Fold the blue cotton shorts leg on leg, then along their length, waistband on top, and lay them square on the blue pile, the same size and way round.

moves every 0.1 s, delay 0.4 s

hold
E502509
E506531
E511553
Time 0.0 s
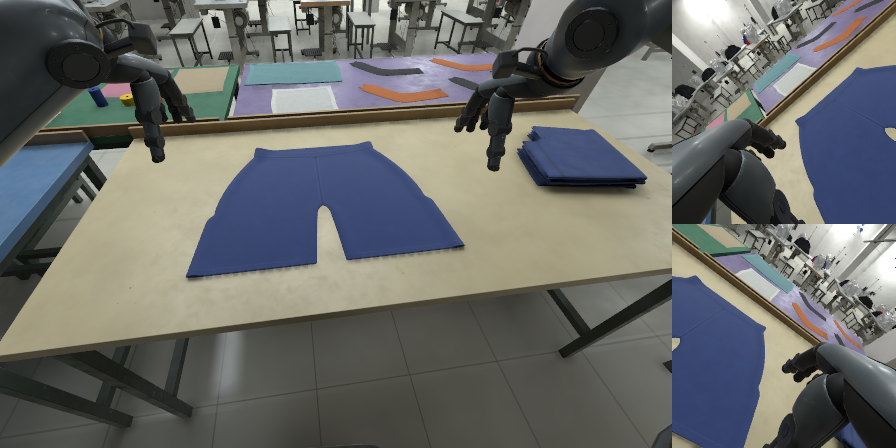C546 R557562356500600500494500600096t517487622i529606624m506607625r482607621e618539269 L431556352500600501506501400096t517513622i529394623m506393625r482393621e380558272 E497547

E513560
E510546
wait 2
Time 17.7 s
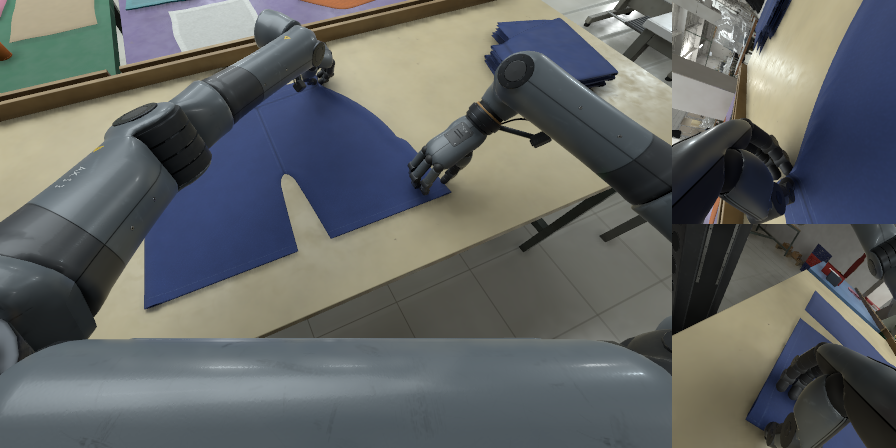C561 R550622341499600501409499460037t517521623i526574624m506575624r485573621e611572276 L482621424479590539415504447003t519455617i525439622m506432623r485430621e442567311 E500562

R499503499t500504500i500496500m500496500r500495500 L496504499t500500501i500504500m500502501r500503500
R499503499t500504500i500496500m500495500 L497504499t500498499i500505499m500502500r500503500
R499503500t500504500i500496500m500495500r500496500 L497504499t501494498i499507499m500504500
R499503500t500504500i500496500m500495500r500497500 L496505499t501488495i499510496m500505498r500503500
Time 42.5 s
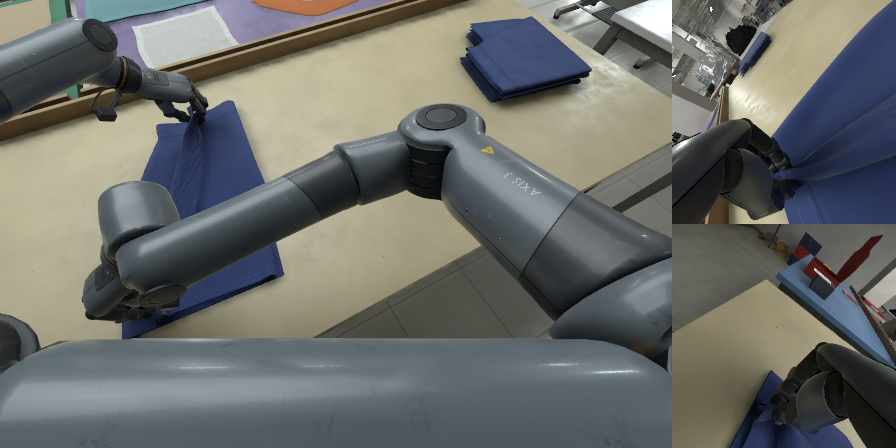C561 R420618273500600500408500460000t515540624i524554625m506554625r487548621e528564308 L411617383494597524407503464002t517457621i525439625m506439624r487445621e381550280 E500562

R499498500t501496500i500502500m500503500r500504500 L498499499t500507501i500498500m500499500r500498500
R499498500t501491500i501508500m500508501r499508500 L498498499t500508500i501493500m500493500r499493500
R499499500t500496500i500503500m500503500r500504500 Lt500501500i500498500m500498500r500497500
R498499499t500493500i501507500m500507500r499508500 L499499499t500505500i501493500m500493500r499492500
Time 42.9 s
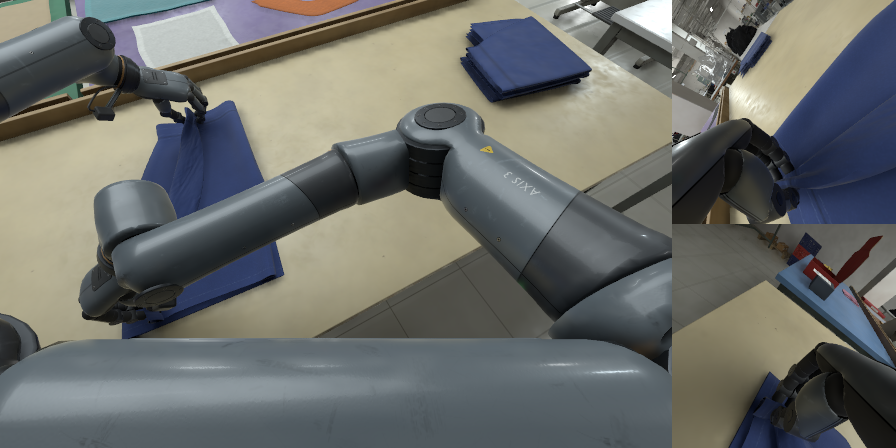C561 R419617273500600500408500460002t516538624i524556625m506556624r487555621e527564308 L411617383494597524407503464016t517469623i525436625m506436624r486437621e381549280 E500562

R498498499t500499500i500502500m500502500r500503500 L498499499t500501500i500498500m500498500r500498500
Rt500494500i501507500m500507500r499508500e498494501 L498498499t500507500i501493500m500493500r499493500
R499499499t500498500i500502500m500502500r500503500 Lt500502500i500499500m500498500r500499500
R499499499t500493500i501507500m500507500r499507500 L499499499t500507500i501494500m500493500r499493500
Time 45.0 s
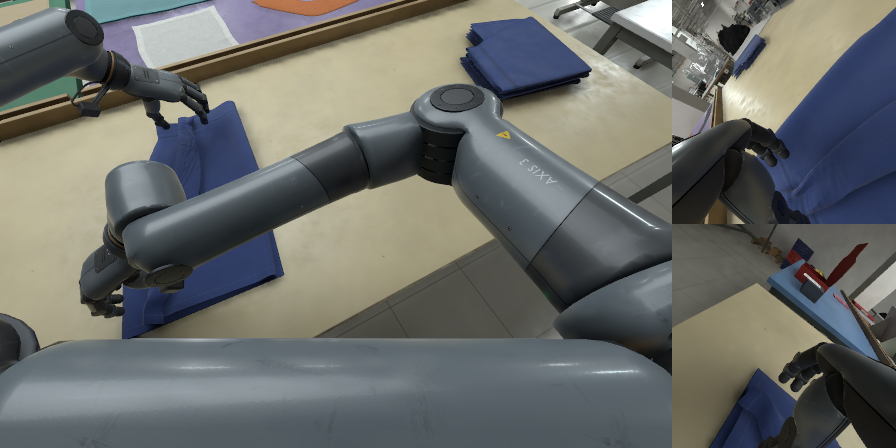C561 R420613278494600498408494461068t517504624i527588625m506589625r484589621e531560311 L410613376491598518406498466068t517494624i527410625m506409625r484410621e379546277 E500562

R504506512498502506500 L504506490494503504500t500496500i500505500m500505500r500504500
R503508509498502505500 L503508493494502503500t500493500i500505500m500502500
R502508506498501504500 L503509494494502503500t501483498i499509499m500504499
R501507504499501504500 L502508496496502503500t500499500i500501500m500501500
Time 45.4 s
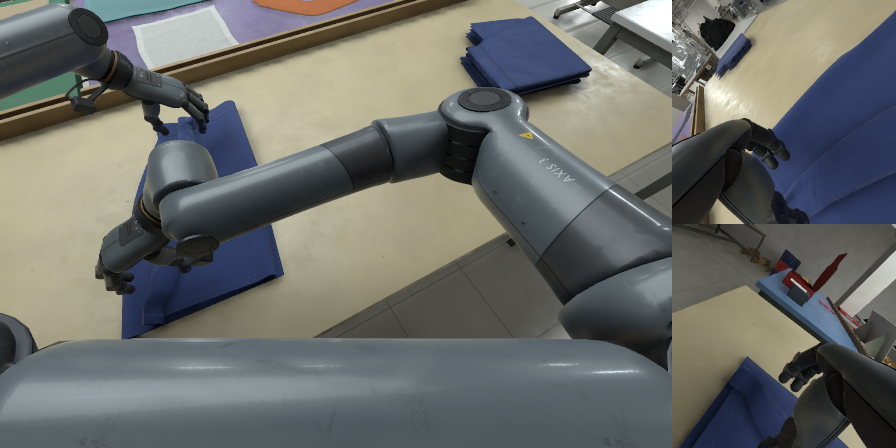C561 R423612286485599495408484464068t517504624i527588625m506589625r484589621e540562312 L412612369486599509405490469059t517490624i527415624m506415625r484416621e378542276 E500562

R499506502499501503500 L501507498497501502500t500504500m500501500
R497504500499501502500 L498503498
R495501499 L495501498i500498500
R493500497 L492500498t500502500
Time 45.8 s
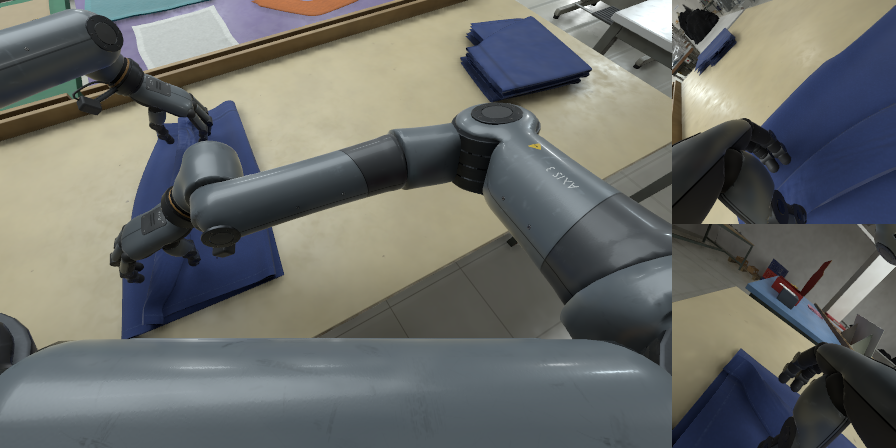C561 R424615291478597492409476467068t517504624i527588625m506589625r484589621e545567311 L413615365481598501405482474045t517482624i526422624m506419624r484419621e379543278 E500562

R491500496 L490499497
R489500496 L489499497
R488499496 L488500497
R488499496 L486500496
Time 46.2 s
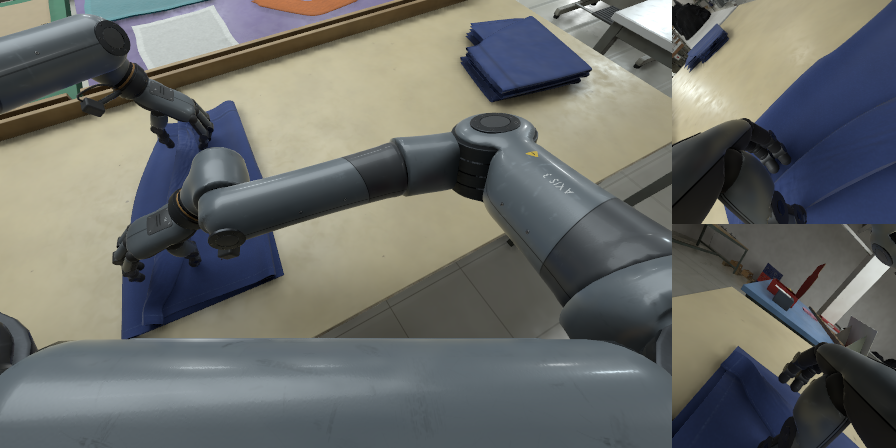C561 R422617291474596491409472469068t517504624i527588625m506589625r484589621e545569310 L412617364479598498405480475049t517485624i527421625m506420624r484419621e380544278 E500562

R487500496 L485500496
R486500495 L485500496
R485500495 L485500496
R484499494 L484500496
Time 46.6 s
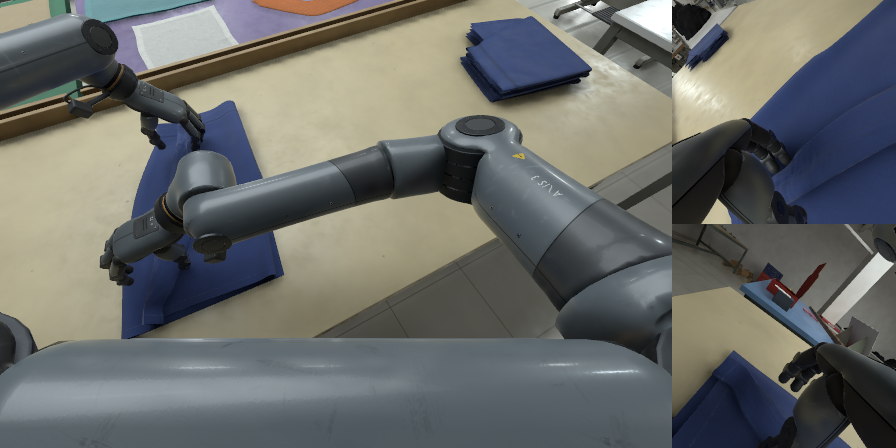C561 R418617289474596491409473469068t517504624i527588625m506589625r484589621e540569310 L407617363480598498405480475050t517486624i527420625m506420624r484419621e379543277 E500562

R485499495 L485499496
R491500497 L491499497
L497500499
hold
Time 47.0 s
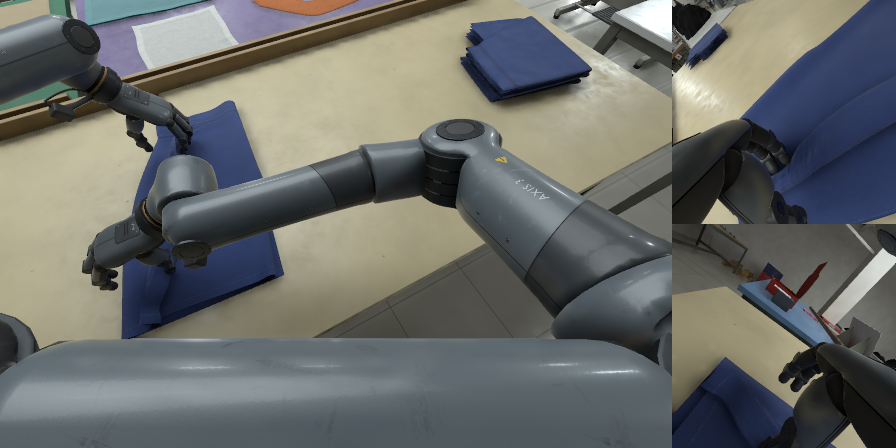C561 R412617287474596491409473469068t517504624i527588625m506589625r484589621e534570308 L401617361480598499405480475050t517486624i527420625m506420624r484419621e378543274 E500562

hold
hold
hold
hold
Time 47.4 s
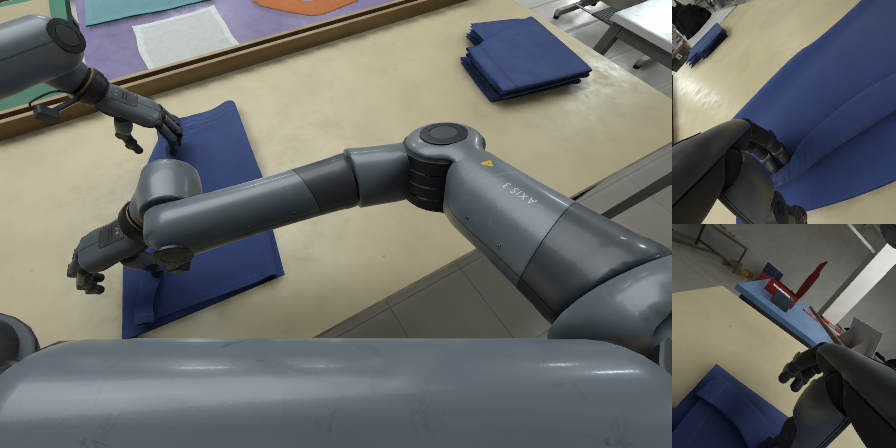C561 R408617286474596491409473469068t517504624i527588625m506589625r484589621e530570307 L397617360480598498405480475050t517486624i527420624m506420624r484419621e377543273 E500562

R494499498 L493499498
R488499496e486490499 L486499497
R484499494e484481500 L483500496500499501500
R484500494e483481499 L484500495
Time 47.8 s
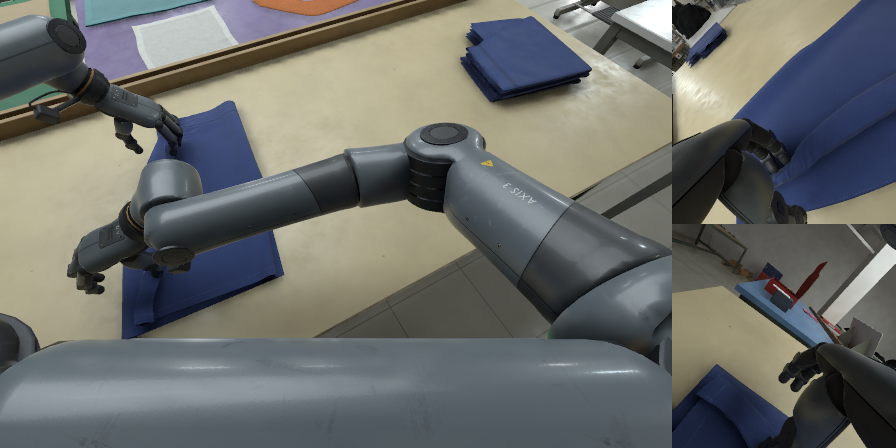C561 R408617286474596491409473469068t517504624i527588625m506589625r484589621e530570307 L397617360480598498405480475050t517486624i527420624m506420624r484419621e377543273 E500562

R486500495e483483498 L485500495
R487500496e484484497 L486499496
R487499496e486486496 L486499497
R488500496e487491495 L487500497
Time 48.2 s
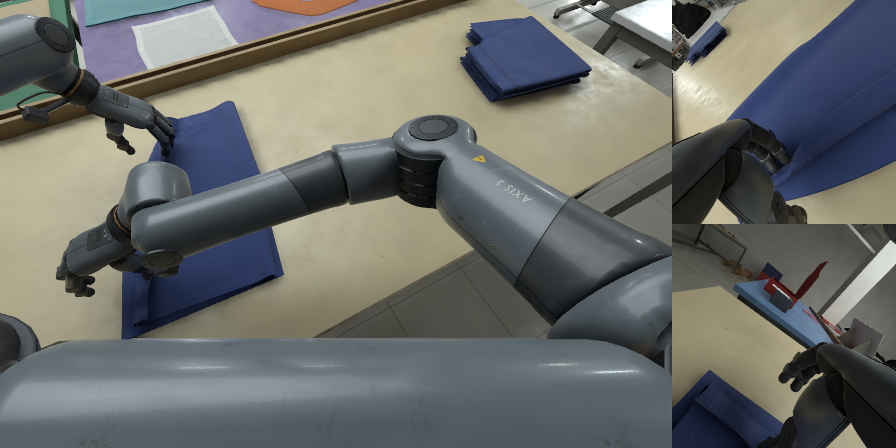C561 R403617284474596491409473468068t517504624i527588625m506589625r484589621e525566306 L392617359479598498406479474050t517486624i527420624m506420624r484419621e376542272 E500562

R489500496e489492495 L489500497
R491499497e489493495 L491499497
R493499497e491493496 L492499497
R494500498e494492497 L493500498
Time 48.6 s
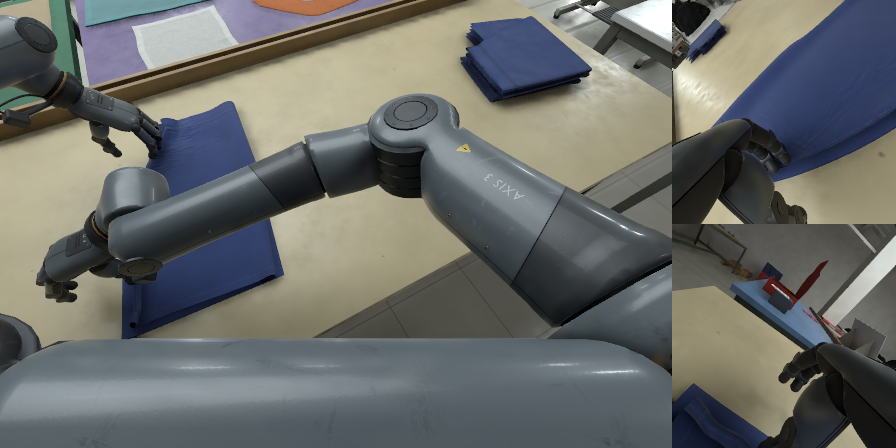C561 R397617282474596491409473469068t517504624i527588625m506589625r484589621e518559305 L385617357479598498406479474050t517486624i527420624m506420624r484419621e376542270 E500562

hold
hold
hold
hold
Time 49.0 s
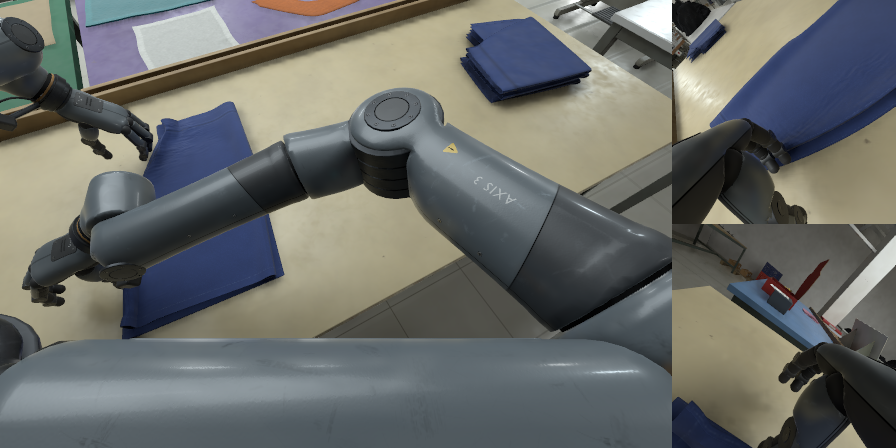C561 R393617281474596491409473469068t517504624i527588625m506589625r484589621e513556303 L381617356479598498406479474050t517486624i527420624m506420624r484419621e375542269 E500562

hold
hold
R502496502500502499500t500502500i500498500m500499500r500496500 L500497500500498499500
R505491503500504499500t500507500i500496500m500498500r501494500 L500494500500495499500e499494499
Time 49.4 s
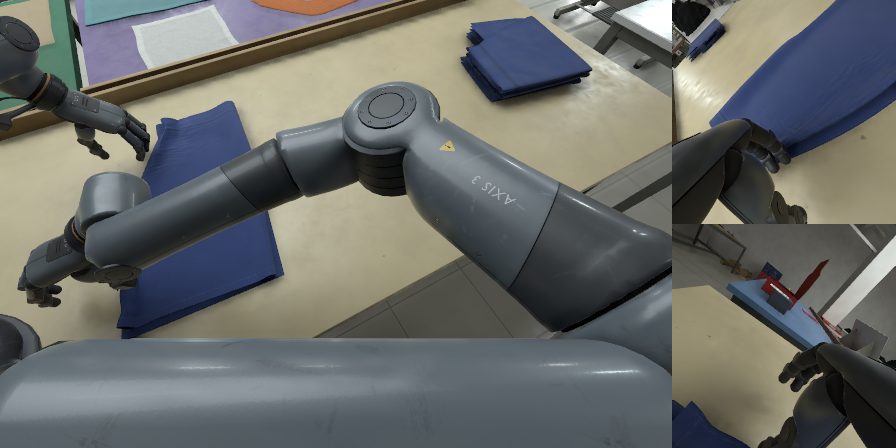C561 R392617280474596491409473469068t517504624i527588625m506589625r484589621e512554302 L380617356479598498406479474050t517486624i527420624m506420624r484419621e375542269 E500562

R508488504500506499500t500502500i500498500m500499500r500497500 L500492500500493499500
R510487505500507498500t500507500i500496500m500497500r500496500e511488508 L500491500501492499500
R512487508499508497500t500499500i500501500m500498500r500502500e509483508 L500490500501490499500
R513485510499509497500t500499500i500500501m500498500e510480508 L500489501501489499500
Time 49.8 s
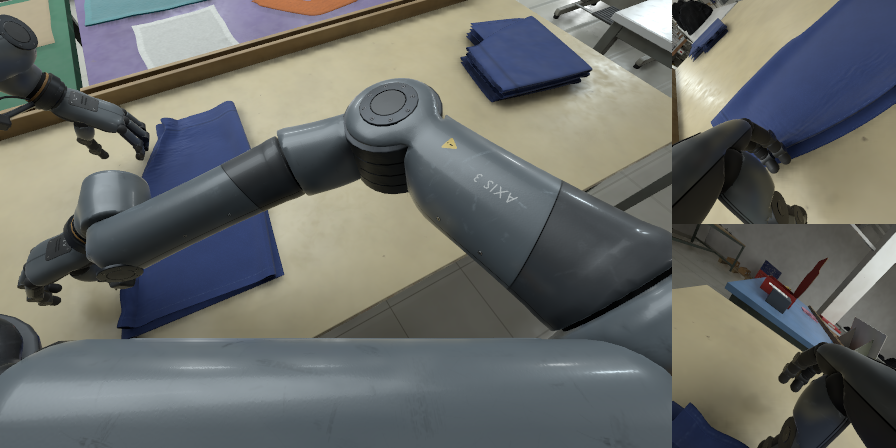C561 R393615281475596492408473471066t517505624i527587625m506589625r484587621e512554303 L380616356479598498406480472050t517486624i527420624m506420624r484419621e375542269 E500562

R514484512499510497500i500501500r500502500e513481508 L500489501501488499500
R516484513499510497500t500499500i500499500m500499500 L500489500501488499500
R518484516499511496500t500501500m500499500r500499500 L501488502501487499500
R519485519499511496500i500499500m500498500 L502488502501486499500
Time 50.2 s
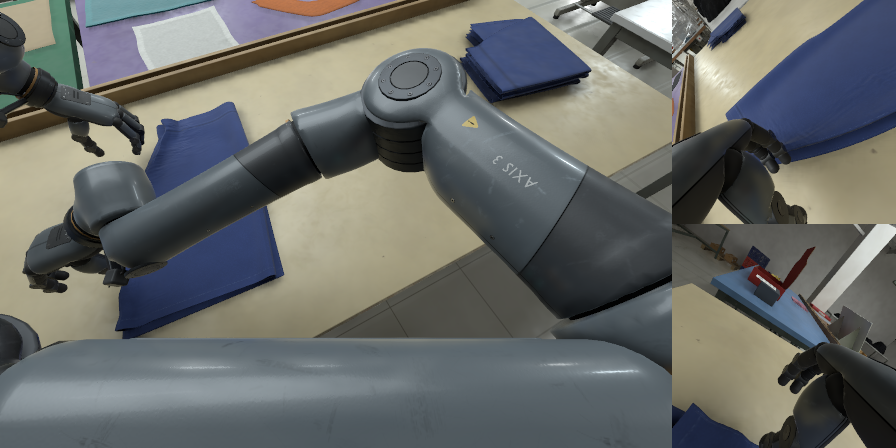C561 R397610284477597494405476481059t517510624i527585625m506586625r484584621e516549306 L380613356481598496411481459050t517486624i527420624m506420624r484419621e375539267 E500562

R520486521499512496500t500504500i500498500m500499500r500499500 L502490502501485498500
R522486524499513496500t500502500m500498500r500498500 L502490503502485498500
R523488527499513495500t500505500i500498500 L502491503502485499500
R524489529499512495500t500501500m500498500r500498500 L503492503502484499500
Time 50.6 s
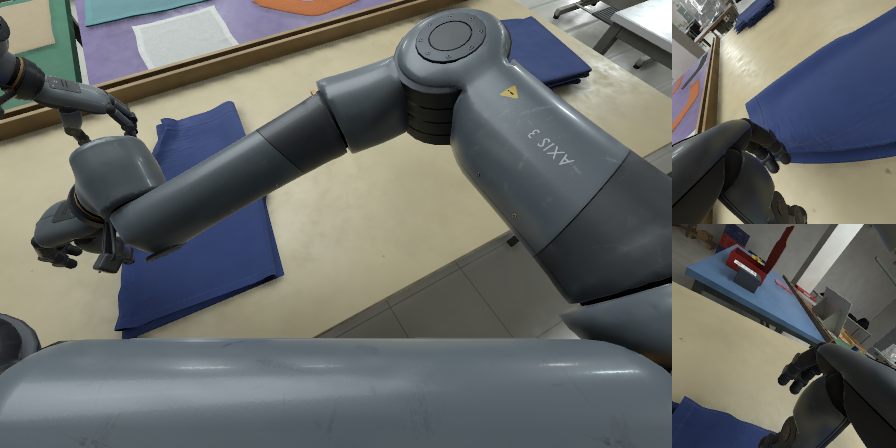C561 R405603291481598496402481498060t517509624i527585625m506585625r484585621e523543310 L380607356484599494420483442050t517486624i527420624m506420624r484419621e374536263 E500562

R525491532499512495500t500503500i500498500e521486504 L503493504501484498500
R526493534499513496500t500499500i500499500r500499500e520487503 L504494504501485498500
R526495536499513496500i500499500m500499500r500499500 L504495505502485499500
R526496537500513495500t500499500r500498500 L505496505502485499500
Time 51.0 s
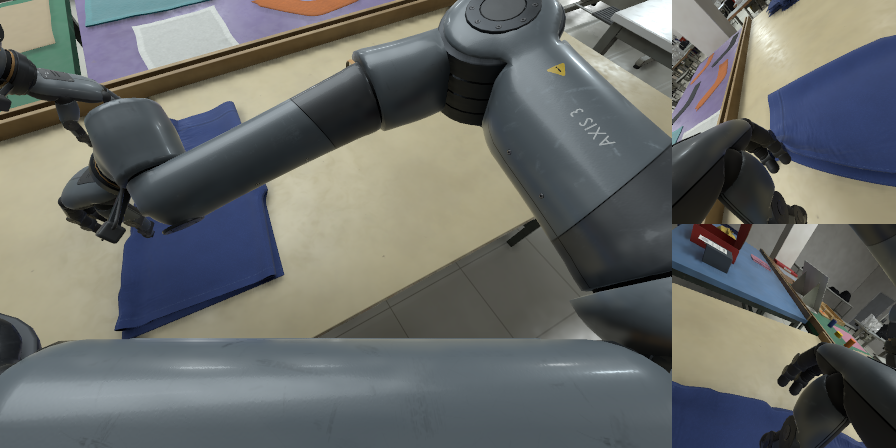C561 R414597302487599498402487517054t517512624i527583625m506583625r484583621e532539313 L381603358488599493435487425050t517486624i527420624m506420624r484419621e373533259 E500562

R526497538500512495500t500504500i500498500m500499500 L505497505501485498500
R526498538499512496500t500501500m500498500 L504498505501485498500
R526500538499511496500t500504500i500497500r500499500e514494500 L505499505501486499500
R525502538500510496500t500499500i500499500e511495500 L505500504501487499500
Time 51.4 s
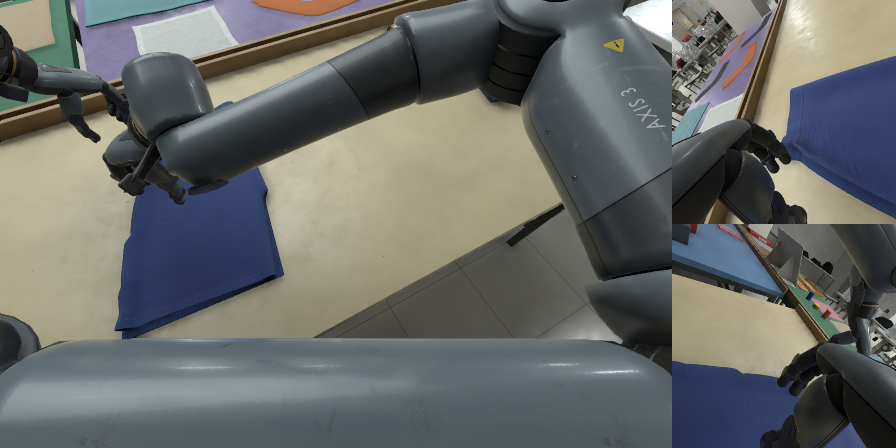C561 R426594317492600498407493536053t517512624i527582625m506582625r484582621e541534314 L383601360492599493455490411050t517486624i527420624m506420624r484419621e373531256 E500562

R523502537500510497500e509497500 L505501505502488499500
R522502535499510497500i500501500e507499500 L505502504501489499500
R520503533499508497500e505500500 L505502504501490499500
R518504530500507497500e503500500 L504501504501491499500
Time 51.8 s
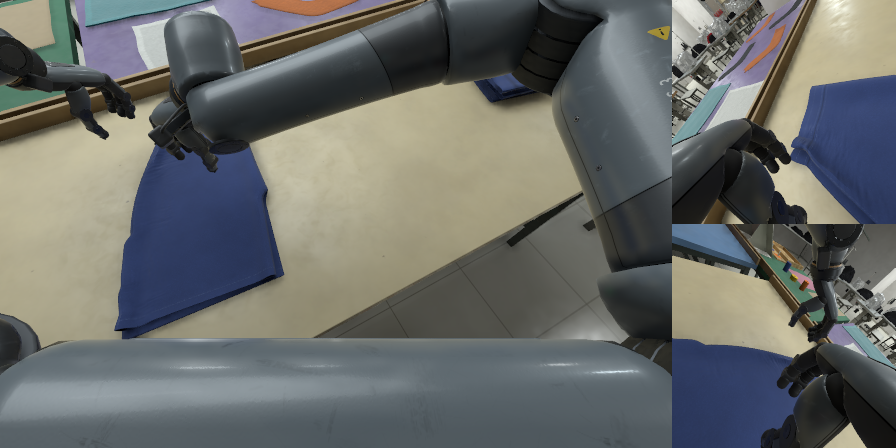C561 R438594334498600498415500552049t517515624i526579625m506580625r484581621e548532315 L385600362496600493475492403050t517486624i527420624m506420624r484419621e373530255 E500562

R516504525500506498500e503500500 L503501504501493499500
R513502520500505499500 L503501503501494499500
R507501511
hold
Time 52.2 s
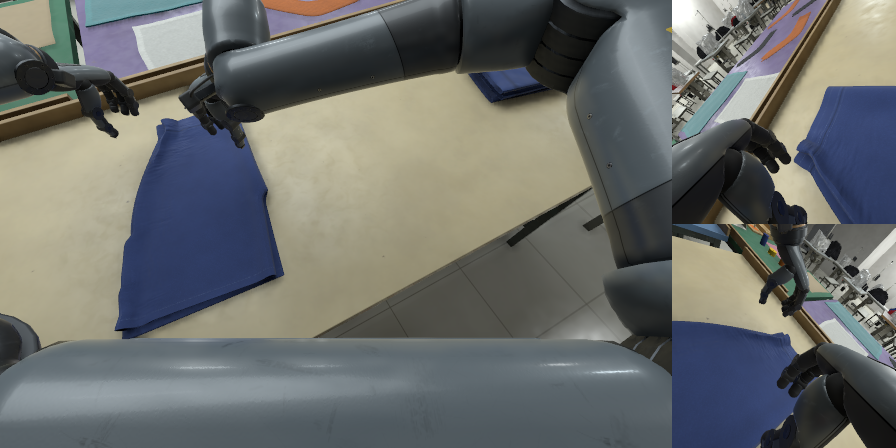C561 R447595350502600497422504563050t517513624i527580625m506580625r484580621e552531315 L387601364499600494491494401050t517486624i527420624m506420624r484419621e373531255 E500562

hold
hold
hold
hold
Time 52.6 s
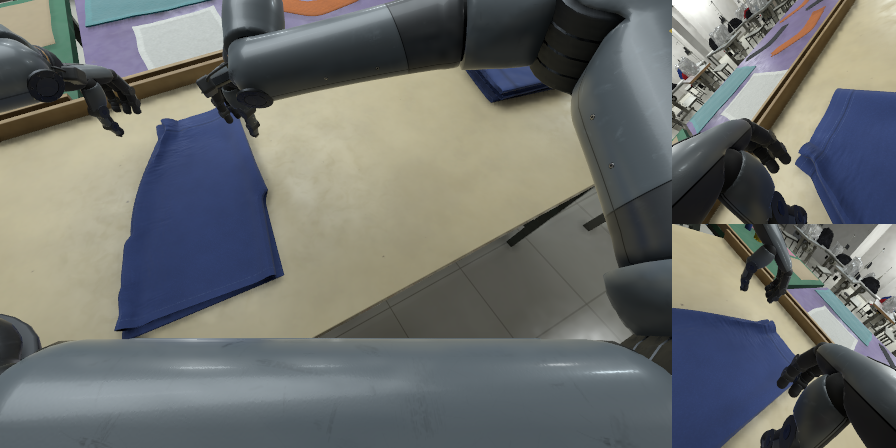C561 R451596357503600496426505568050t517513624i527580625m506580625r484580621e553531315 L388601365501600495498495400050t517486624i527420624m506420624r484419621e372531256 E500562

R501500501500501500500 L502500501 B500500501
R502500501 B500500503
R503500501 L503500502 B500500505
R503499501 L504500503500501500500 B500500508
R504499501500501500500 L505500503 B500500510
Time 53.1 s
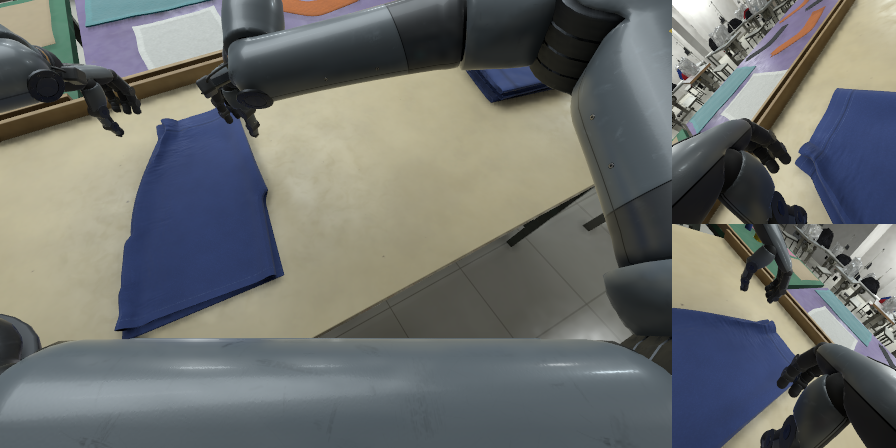C561 R451596357503600496426505568050t517513624i527580625m506580625r484580621e553531315 L388601365500600495498495400050t517486624i527420624m506420624r484419621e373531256 E500562

R506500502 L506499504500501500500 B500500512
R509500502500502499500 L509499506500502500500 B500500513
R511500503500503499500 L512500508500503500500 B500500514
R513500504500503500500 L514500510500503500500e503502512 B500500516
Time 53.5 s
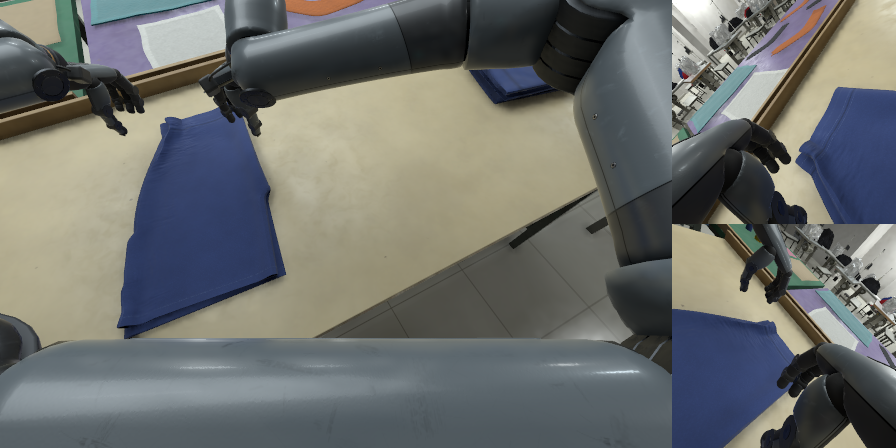C561 R452596357503600496427505568050t517513624i527580625m506580625r484580621e554531315 L389601366500600495497495400050t517486624i527420624m506420624r484419621e373532258 E500562

R515500504500503500500 L515499511500502500500 B500500517
R516500504500503500500 L517499511500503500500 B500500519
R517500504500503500500 L518500511500504500500 B500500520
R518500504500503500500 L520500512500504500500 B500500521
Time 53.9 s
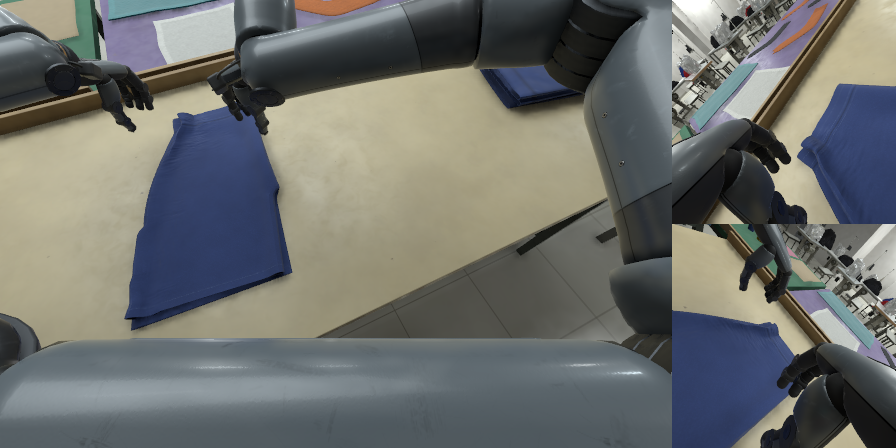C561 R457596358504600496430506571050t517513624i527580625m506580625r484580621e557531314 L394601369500600495494495400050t517486624i527420624m506420624r484419621e373534261 E500562

R519500504500504500500 L522500513500504500500 B500500522
R521500504500505500500e515495496 L523500513500504500500 B500500522
R522500504500504500500 L524500513500504500500 B500500523
R523499504500504500500 L526500513501504500500 B500500523
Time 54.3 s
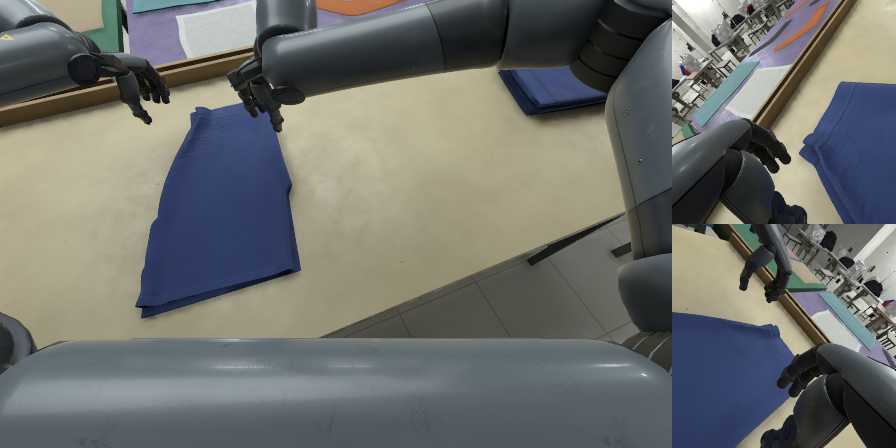C561 R464596360503600496433505574050t517513624i527580625m506580625r484580621e563531313 L401601374500600495489495401050t517486624i527420624m506420624r484419621e375535267 E500562

R523500503500505500500 L526500514501505500500 B500500524
R523500503500505500500 L527500513500505500500 B500500524
R523500503500505499500 L527500512500505500500 B500500524
R524500502499505499500 L528499512500505500500 B500500523
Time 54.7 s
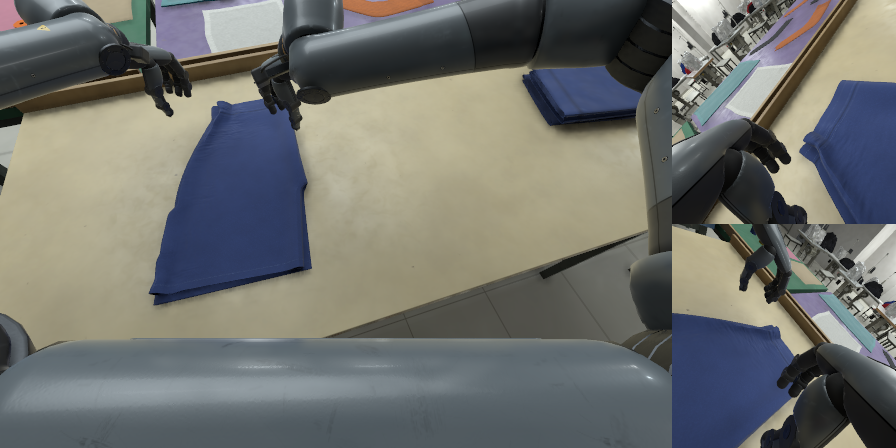C561 R473596362503600496438505578050t517513624i527580625m506580625r484580621e570530312 L412601380500600495483495402050t517486624i527420624m506420624r484419621e378539274 E500562

R524500502499504500500 L528499512500504500500 B500500523
R524500502500504500500e516497492 L528500511501504500500e513502517 B500500522
R523500501500505500500e514495492 L528500510501505500500 B500500521
R522499500500505500500 L527500509500505500500 B500500520
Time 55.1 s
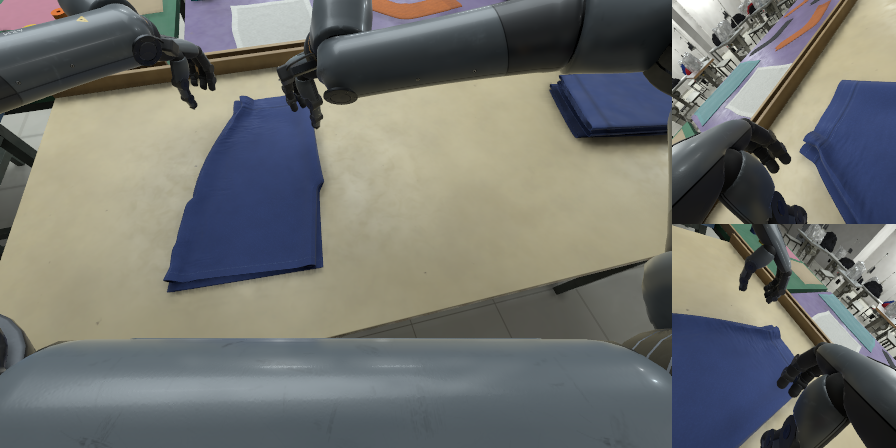C561 R483596364503600496444505583050t517513624i527580625m506580625r484580621e578530309 L424601386499600495475495403050t517486624i527420624m506420624r484419621e382542282 E500562

R522500499500504500500 L525500509500504500500 B500500519
R521500500500504500500 L525500508500504500500 B500500518
R519500500500504500500 L524499507500504500500 B500500516
R518500499500504500500 L522500506500504500500 B500500515
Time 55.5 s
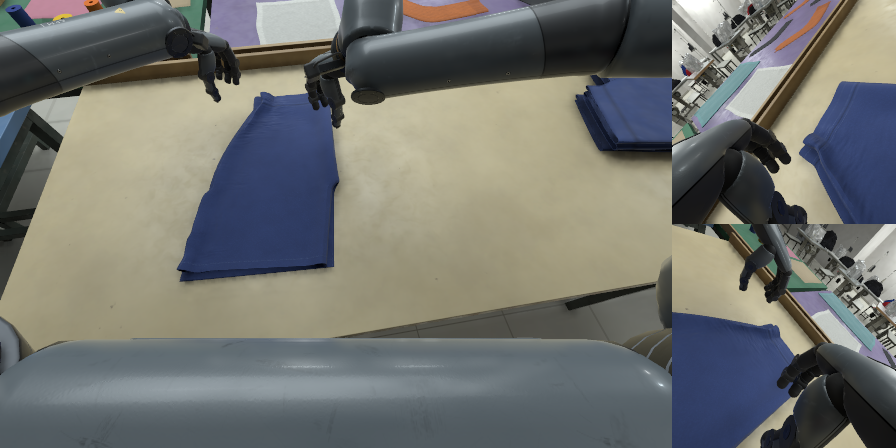C561 R494596364503600495450505587050t517513624i527580625m506580625r484580621e585528306 L436601391499600495469495405050t517486624i527420624m506420624r484419621e388544290 E500562

R517500499500503500500 L520500505500503500500 B500500513
R515500499500503499500 L518500505501503500500 B500500512
R513500499 L516499504501503500500 B500500510
R512500499500502500500 L514500503500502500500 B500500508
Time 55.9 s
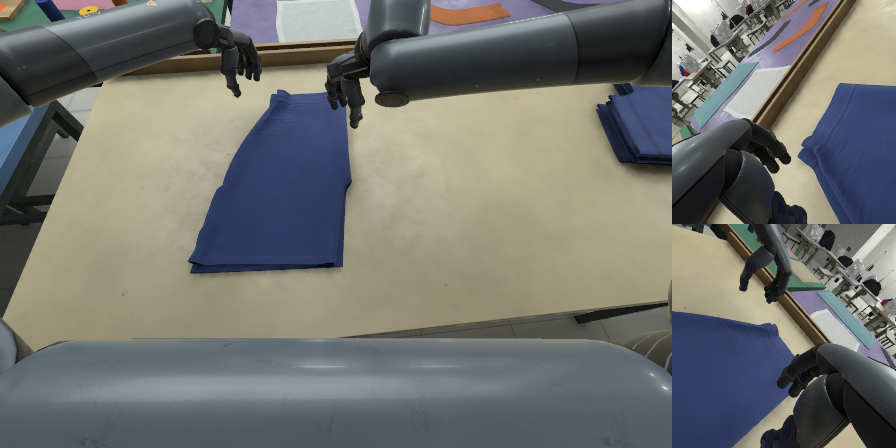C561 R503596364502600496456505590050t517513624i527580625m506580625r484580621e591528302 L447601394498600495463495407050t517486624i527420624m506420624r484419621e393545296 E500562

R510499499500502500500 L512500503500502500500 B500500505
R508499499500502500500 L511500502 B500500503
R507500499 L508499502500501500500
R505500499500501500500 L506500501
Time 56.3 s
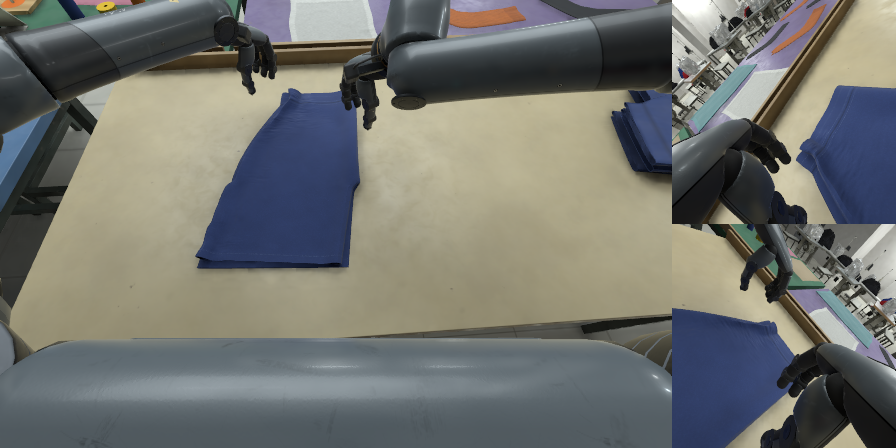C561 R509596364503600496459505591050t517513624i527580625m506580625r484580621e596528299 L454601396498600495459495409050t517486624i527420624m506420624r484419621e398547299 E500562

R503500499 L504500500
R502500500 L503500500500501500500
hold
hold
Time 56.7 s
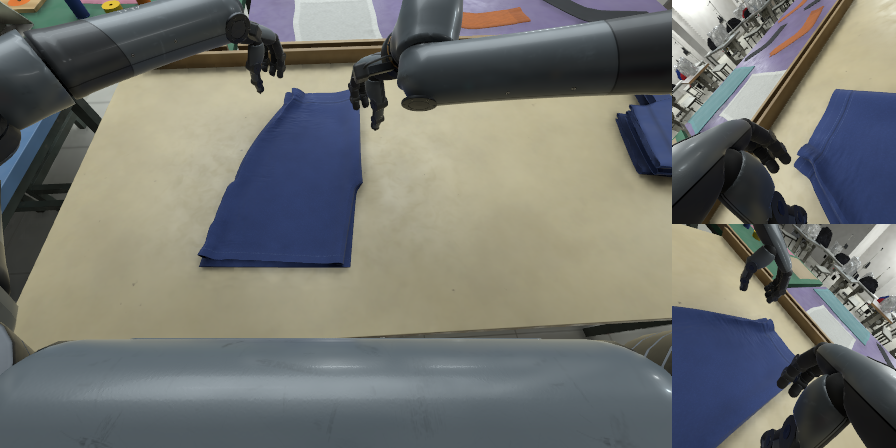C561 R513596364502600496461505592050t517513624i527580625m506580625r484580621e598528297 L458601398498600495457495410050t517486624i527420624m506420624r484419621e401547301 E500562

hold
R498501510t500499500i500501500m500501500r500501500 L502501502t500501500i500499500m500499500
R497502521i500502500m500502500 L505501505t500502500m500498500r500499500
R495503529 L507503508
R495504534t500498500i500502500m500502500r500502500 L507504509t500502500i500498500m500498500r500498500
